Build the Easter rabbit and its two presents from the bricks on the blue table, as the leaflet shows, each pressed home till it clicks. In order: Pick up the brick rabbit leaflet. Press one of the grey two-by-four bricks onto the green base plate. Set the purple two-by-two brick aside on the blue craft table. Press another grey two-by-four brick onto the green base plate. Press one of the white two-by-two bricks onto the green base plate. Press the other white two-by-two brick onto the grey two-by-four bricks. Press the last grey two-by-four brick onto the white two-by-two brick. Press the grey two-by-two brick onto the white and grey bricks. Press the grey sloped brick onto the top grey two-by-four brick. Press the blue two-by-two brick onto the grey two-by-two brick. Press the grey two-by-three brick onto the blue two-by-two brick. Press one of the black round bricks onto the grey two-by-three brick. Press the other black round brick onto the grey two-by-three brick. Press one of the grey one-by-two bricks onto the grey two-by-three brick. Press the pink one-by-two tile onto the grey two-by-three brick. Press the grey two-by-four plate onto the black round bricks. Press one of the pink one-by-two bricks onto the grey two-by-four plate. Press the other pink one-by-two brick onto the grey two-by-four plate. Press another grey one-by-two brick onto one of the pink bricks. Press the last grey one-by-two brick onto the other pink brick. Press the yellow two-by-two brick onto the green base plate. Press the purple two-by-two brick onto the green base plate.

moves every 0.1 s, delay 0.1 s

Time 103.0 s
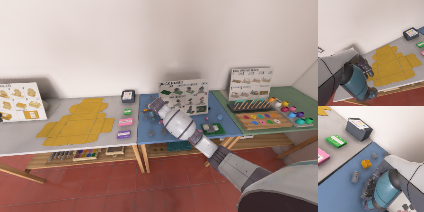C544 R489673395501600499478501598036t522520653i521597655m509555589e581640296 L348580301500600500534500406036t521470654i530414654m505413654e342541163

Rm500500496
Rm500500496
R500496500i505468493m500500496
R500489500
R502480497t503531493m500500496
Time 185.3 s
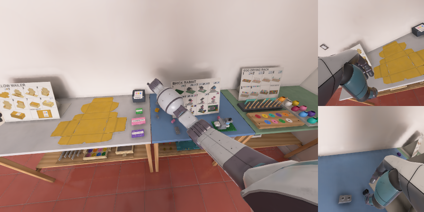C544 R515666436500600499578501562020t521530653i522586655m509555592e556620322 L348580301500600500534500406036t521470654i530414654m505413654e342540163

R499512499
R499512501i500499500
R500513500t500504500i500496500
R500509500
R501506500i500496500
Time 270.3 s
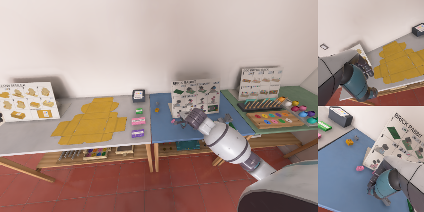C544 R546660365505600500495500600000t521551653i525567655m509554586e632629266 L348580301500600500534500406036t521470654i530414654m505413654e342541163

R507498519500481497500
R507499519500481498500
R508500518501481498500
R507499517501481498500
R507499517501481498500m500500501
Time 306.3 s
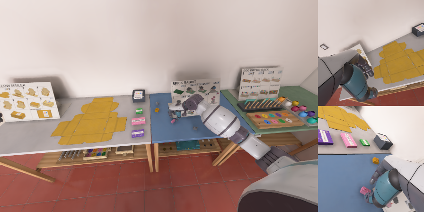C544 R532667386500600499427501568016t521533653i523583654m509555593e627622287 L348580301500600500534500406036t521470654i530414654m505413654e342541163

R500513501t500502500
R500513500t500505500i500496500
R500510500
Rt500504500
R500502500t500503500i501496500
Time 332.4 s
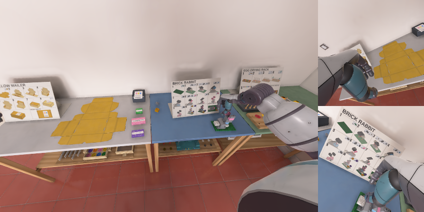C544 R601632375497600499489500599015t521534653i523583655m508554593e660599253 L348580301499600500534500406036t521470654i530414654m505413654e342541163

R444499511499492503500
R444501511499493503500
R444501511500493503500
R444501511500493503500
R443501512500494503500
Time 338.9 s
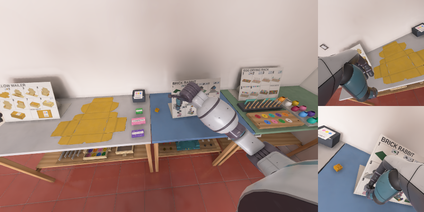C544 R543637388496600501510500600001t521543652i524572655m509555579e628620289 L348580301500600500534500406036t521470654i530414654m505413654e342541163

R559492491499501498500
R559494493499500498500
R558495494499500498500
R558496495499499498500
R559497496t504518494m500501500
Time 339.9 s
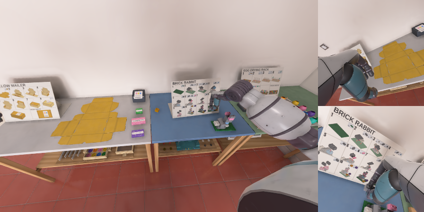C544 R602633383500600500506500600001t521543653i524572655m509556579e660598259 L348580301500600500534500406036t521470654i530414654m505413654e342541163

R555502499500496500500
R549502500500496500500
R542502500500496499500
R531504500500496499500
R518507500500497499500
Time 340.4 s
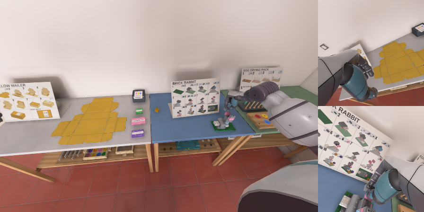C544 R626634383500600500499500600001t521543653i524572655m509556579e662597249 L348580301500600500534500406036t521470654i530414654m505413654e342541163

R508507500500498500500
R503504500
hold
hold
hold
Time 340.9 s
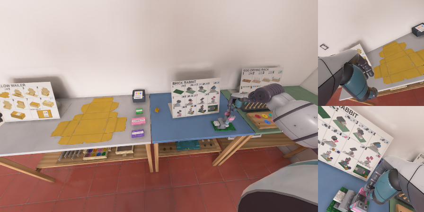C544 R630636383500600500496500600001t521543653i524572655m509556579e662598248 L348580301500600500534500406036t521470654i530414654m505413654e342541163

R499503500501502500500
R498507500501504499500
R498508500
R499506501501501500500
R499505501
hold
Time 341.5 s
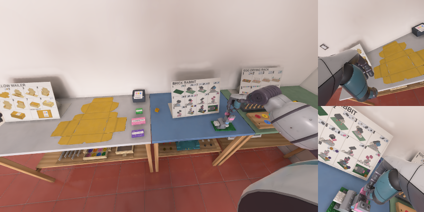C544 R629639383501600501500499600001t521543653i524572655m509556579e661600248 L348580301500600500534500406036t521470654i530414654m505413654e342541163

R500502500
R501501499
R501501499
R501501501
hold
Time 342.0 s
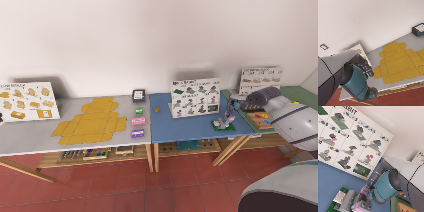C544 R629639383501600501500499600001t521543653i524572655m509556579e661600247 L348580301500600500534500406036t521470654i530414654m505413654e342541163

R499501501
R500502500
R501502499
R501503499
hold
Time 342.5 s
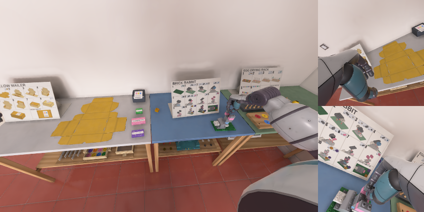C544 R630639383501600501499499600001t521543652i524573655m509556579e661600247 L348580301500600500534500406036t521470654i530414654m505413654e342541163

R500503500
hold
hold
R500504499
hold
hold
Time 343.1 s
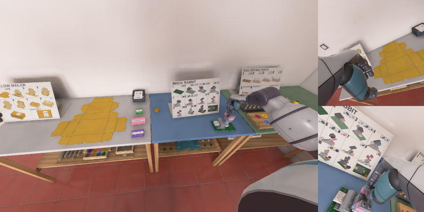C544 R629640383501600501499499600001t521543652i524573655m509556579e661600247 L348580301500600500534500406036t521470654i530414654m505413654e342541163

R501505499
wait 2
R501502500499502501500
R501500500499504502500
R501500500
R501500500
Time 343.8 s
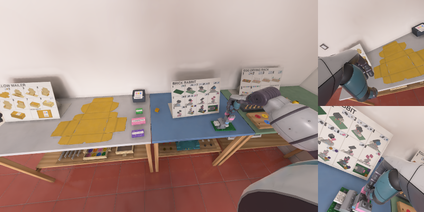C544 R630640383499600501503499600001t522543652i524573655m509556579e660601247 L348580301500600500534500406036t521470654i530414654m505413654e342541163

R500500500
R499501501
R500501500
R502501499
R502501500
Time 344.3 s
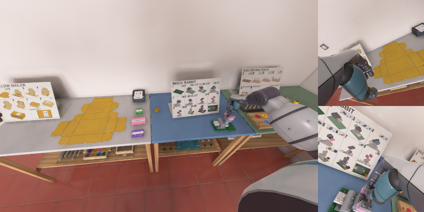C544 R630640383499600501503499600001t522543652i524573655m509556579e660601247 L348580301500600500534500406036t521470654i530414654m505413654e342541163

R500501502
R499501501
R499501499
R501502499
R502502500
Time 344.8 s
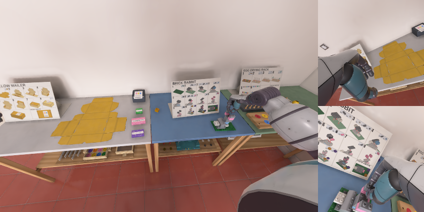C544 R630640383499600501503499600001t522543652i524573655m509556579e660601247 L348580301500600500534500406036t521470654i530414654m505413654e342541163

R501503500
R500504500
hold
hold
hold
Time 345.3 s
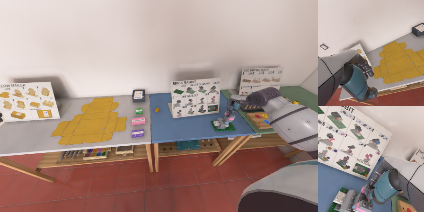C544 R630640383499600501503499600001t522543652i524573655m509556579e660601247 L348580301500600500534500406036t521470654i530414654m505413654e342541163

hold
R500503499
R500504499
hold
hold
R500504500
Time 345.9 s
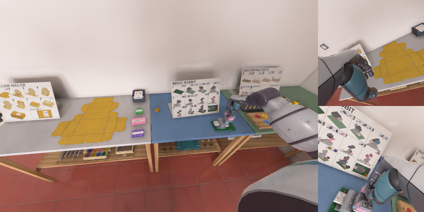C544 R630641383499600501503499600001t522543652i524573655m509556579e660602247 L348580301500600500534500406036t521470654i530414654m505413654e342541163

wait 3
R501505500
hold
hold
R500502500t503513496i502486495
R500500500t501504499i501495499
Rt500499500i500501500
hold
Ri500501500
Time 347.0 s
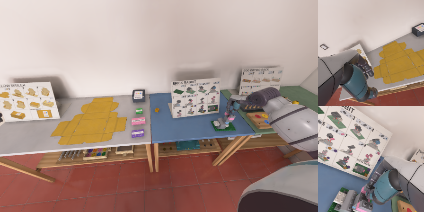C544 R630640383499600501503499600004t521541653i524575655m509556579e660601247 L348580301500600500534500406036t521470654i530414654m505413654e342541163

Rt500499500
Rt500497500i499502500
Rt500494500i499506499m500499503
Ri499507499m500499504
Rt500497501i499504500m500499509
R500495500m500500505
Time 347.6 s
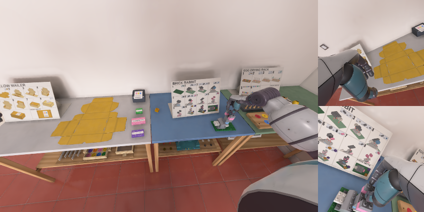C544 R630641383499600501503499600013t521535653i523582654m509555584e660601247 L348580301500600500534500406036t521470654i530414654m505413654e342541163

R500488500m500500503
R495483500500502500500i500499500m500500503
R485485501500503500500
R471490503500505501500t501497500i500502500
R458495505500505502500t500494500i499506500m500500503
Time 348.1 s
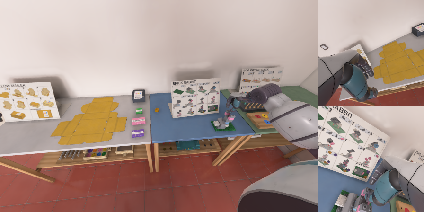C544 R624634384498600501507499600013t521535654i523581655m509554589e660600250 L348580301500600500534500406036t521470654i530414654m505413654e342541163

R449498506500506503500t500491500i499509500
R445499505500506503500t500492500m500500503e493502525
R444499505500506503500
R443498504500506502500
R443499504500506502500i500501500
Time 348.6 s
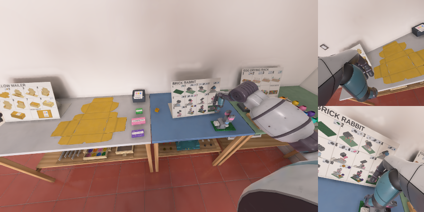C544 R597634386494600501518500598027t521525654i522590655m509554593e656602263 L348580301499600500534500406036t521470654i530414654m505413654e342541164

R442500503501506502500
R442501503501506502500
R442501501500506502500
R442501500500506502500
R442502499500506501500
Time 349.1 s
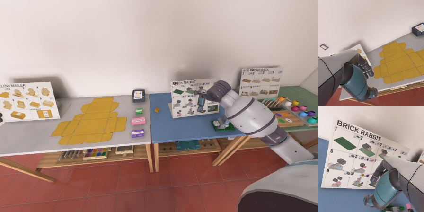C544 R568634387491600503529500596028t521525654i522591655m509554593e641614279 L348580301499600500534500406036t521470654i530414654m505413654e342541163

R443505499500506500500
R443506500499506499500e454523531
R443509502499505498500e452521531
R443512505499505498500e449519529
R445517509499504498500
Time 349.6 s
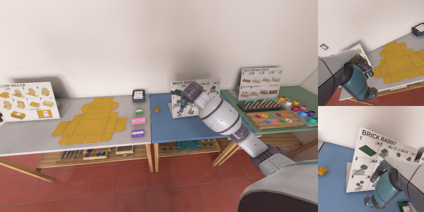C544 R540638387493600502538500592028t521525654i522591655m509554593e617625293 L348580301499600500534500406036t521470654i530414654m505413654e342541163

R448519515499503498500
R452523521499501497500
R455525527499500498500
R459527531499499498500e458503521
R462528534e461500520
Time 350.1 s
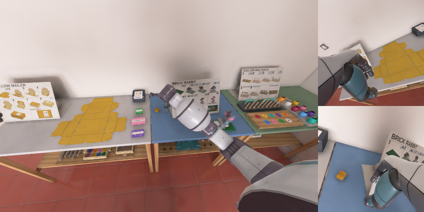C544 R516650397498600499540501591028t521525654i522591655m509554593e592630305 L348580301499600500534500406036t521470654i530414654m505413654e342541163

R466527535500499499500e464498518
R470525535501499499500
R475523532501499499500
R479520527
R485517521501500500500
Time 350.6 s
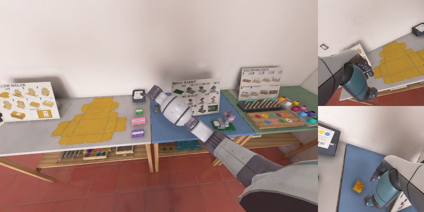C544 R501662413500600498539502592028t521525654i522591655m509554593e574628313 L348580301499600500534500406036t521470654i530414654m505413654e342541163

R491515513
R497512506
hold
R501502500
R501501500
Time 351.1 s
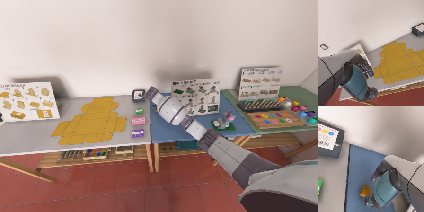C544 R498666417500600499539501592028t521525654i522591655m509554593e570628313 L348580301500600500534500406036t521470654i530414654m505413654e342541163

hold
hold
hold
R500503500500501500500
R500506500
R500511500
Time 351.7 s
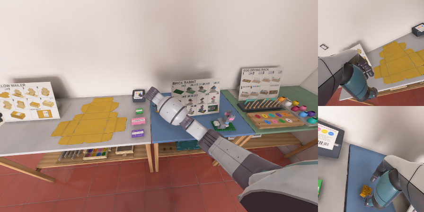C544 R498667417500600499540501592028t521525654i522591655m509554593e570629313 L348580301500600500534500406036t521470654i530414654m505413654e342541163

R500513500t500503500i500497500
R500513500t500507500i500494500
R500510500500501500500t500510500i501491500
R500505501t500511500i501490500
R500501501500500500500t500510500i501494500e501498502
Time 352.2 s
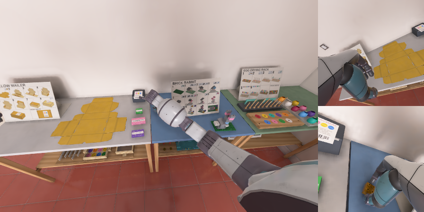C544 R498673417500600499541501591016t521532654i523584655m509554593e569630312 L348580301500600500534500406036t521470654i530414654m505413654e342541163

Rt500503499i500495499e503497502
R500500500t501513496i502485496m500500497
Rt502522492i504476492m500499496
Rt503526491i505474491m500499496
Rt503527491i505472490m500500496
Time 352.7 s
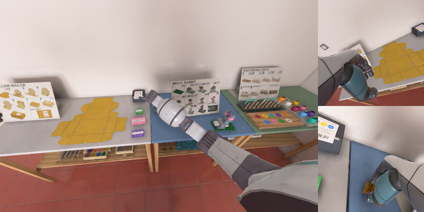C544 R498673417500600499541501591012t521535653i523581655m509554590e569630312 L348580301500600500534500406036t521470654i530414654m505413654e342541163

Rm500500496
Rm500500496
R500496500m500500496
R500488500
R501477500t504527491m500500496
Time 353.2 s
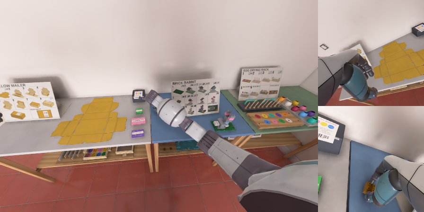C544 R498672417500600499541501591012t521536653i524581655m509554583e570629312 L348580301500600500534500406036t521470654i530414654m505413654e342541163

R502469499
R505463496
R508458493500499500500m500501498e512491507
R515455489500500501500e519492505
R523454484501501502500e525494500
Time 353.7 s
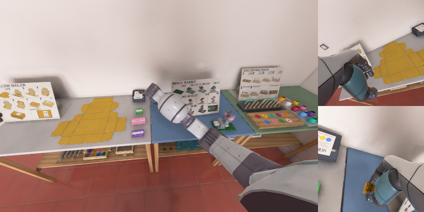C544 R501655415500600500540500592012t521536653i524581655m509555579e575626315 L348580301500600500534500406036t521470654i530414654m505413654e342541163

R531462477501502503500e531499492
R539471473501503503500e538502485
R545484470500503503500e543506479
R548492469500503503500e546507473
R549499469500503503500e548506469
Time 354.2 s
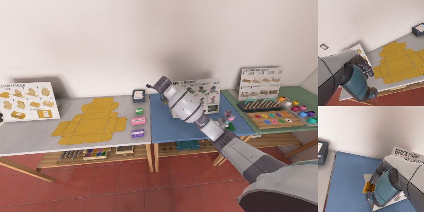C544 R518639403494600503543500590012t521536653i524581655m509555579e594627307 L348580301500600500534500406036t521470654i530414654m505413654e342541163

R551503471501502503500t505527492m500501500e550503466
R552506473500501502500e551500464
R552506475500500502500e551496463
R552504478500499502500e550490463
R554505480500497501500
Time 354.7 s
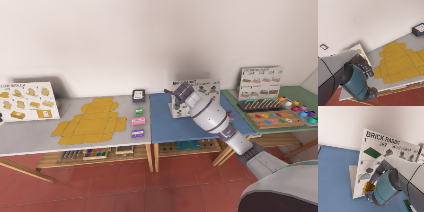C544 R543640390490599505545500589013t522536653i524581655m509556579e619627289 L348580301500600500534500406036t521470654i530414654m505413654e342541163

R555502483499496500500
R555500485499495499500
R555498488499493499500
R555496490499492499500
R556493491499492498500
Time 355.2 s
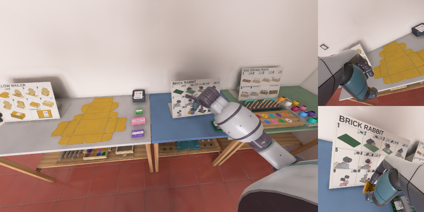C544 R570640383490599504537500593013t522536653i524581655m509556579e644615271 L348580301500600500534500406036t521470654i530414654m505413654e342541163

R555490492499492498500
R555488493499492498500
R554486493499492498500
R553484492499492497500
R553482492499492497500
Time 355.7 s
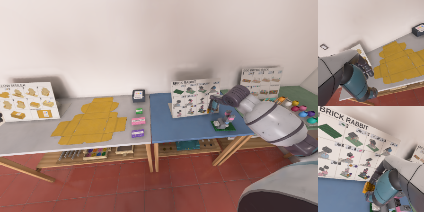C544 R598634379493600501523501597013t522536653i524581655m509556579e659601256 L348580301500600500534500406036t521470654i530414654m505413654e342541163

R553482491500492497500
R553484491500492498500
R553489490499492498500
R555496490499492497500
R551508490500492497500
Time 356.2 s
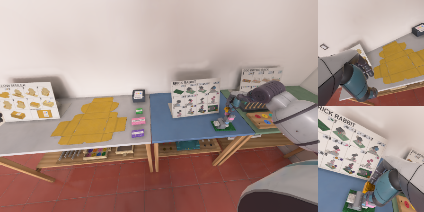C544 R625627374496600500509501600013t522536653i524581655m509556579e662598242 L348580301500600500534500406036t521470654i530414654m505413654e342541163

R546523490500493497500
R536537492500494498500
R527547494500496499500
R517551496500497499500
R510551498500498499500
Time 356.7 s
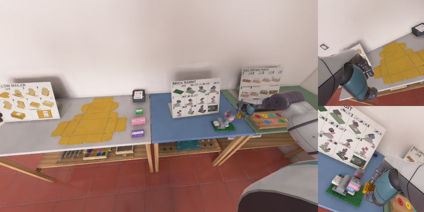C544 R644642370499600500498500600013t522536653i524581655m509556579e660603232 L348580301500600500534500406036t521470654i530414654m505413654e342541163

R505546499500498499500
R502540499
R501532500e496507498
R500525500
R500517500
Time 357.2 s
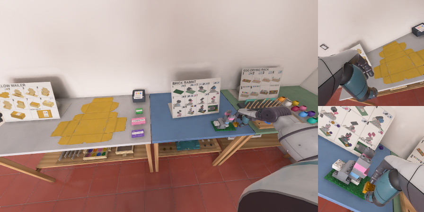C544 R647662370500600499495501600013t522536653i524581655m509556579e658607231 L348580301500600500534500406036t521470654i530414654m505413654e342541163

hold
R500502500
Rt505527491
hold
hold
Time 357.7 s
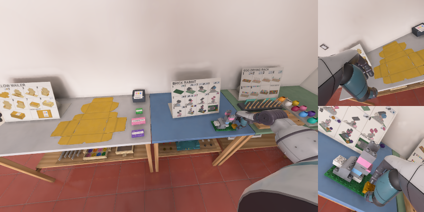C544 R647665370500600499496501600013t523535653i524581655m509556579e657608231 L348580301500600500534500406036t521470654i530414654m505413654e342540163

R500503499501500499500
R499505499501500498500
R499506499
R499504500500501499500
R500504500
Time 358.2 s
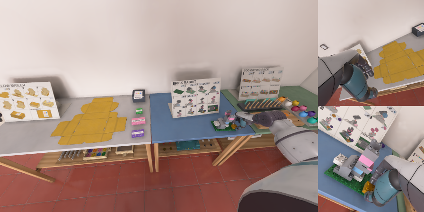C544 R646667369502600500496500600013t524535653i524581655m509556579e657609230 L348580301500600500534500406036t521470654i530414654m505413654e342540163

R500504501
R500502500
R500502498
R501501499
R502501501
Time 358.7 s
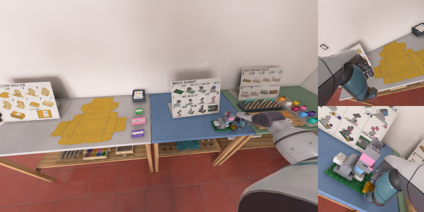C544 R646668369503600500496500600013t524535653i524581655m509556579e656610230 L348580301500600500534500406036t521470654i530414654m505413654e342541163

R500500502
R498501501
R499501500
R502501499
R502501499
